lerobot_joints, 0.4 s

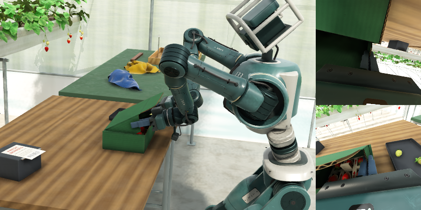R joints 114 19 -137 132 -164 89 136, 482 -103 103, 95 0 -31, 0 -100 1, 3. L joints 118 18 -141 134 -164 88 141, 480 115 109, 95 0 -30, -1 100 -1, 3. Torso joints 314. Base. Camera 150 1633 643, 15 -95 -28, -98 -18 5
{"right_j1.pos": 114.1, "right_j2.pos": 18.5, "right_j3.pos": -137.4, "right_j4.pos": 132.0, "right_j5.pos": -163.7, "right_j6.pos": 88.9, "right_j7.pos": 136.0, "right_grip.pos": 3, "left_j1.pos": 117.8, "left_j2.pos": 17.9, "left_j3.pos": -141.0, "left_j4.pos": 133.7, "left_j5.pos": -163.6, "left_j6.pos": 88.0, "left_j7.pos": 140.7, "left_grip.pos": 2, "t1.pos": 314.4, "forward.pos": 0.0, "left.pos": 0.0, "turn_left.pos": 0.0}

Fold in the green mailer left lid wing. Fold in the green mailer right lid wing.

{"right_j1.pos": 114.4, "right_j2.pos": 18.9, "right_j3.pos": -137.5, "right_j4.pos": 132.0, "right_j5.pos": -163.9, "right_j6.pos": 88.5, "right_j7.pos": 135.6, "right_grip.pos": 17, "left_j1.pos": 117.7, "left_j2.pos": 18.0, "left_j3.pos": -140.8, "left_j4.pos": 133.6, "left_j5.pos": -163.1, "left_j6.pos": 87.5, "left_j7.pos": 140.1, "left_grip.pos": 18, "t1.pos": 314.4, "forward.pos": 0.3, "left.pos": -0.2, "turn_left.pos": 0.0}
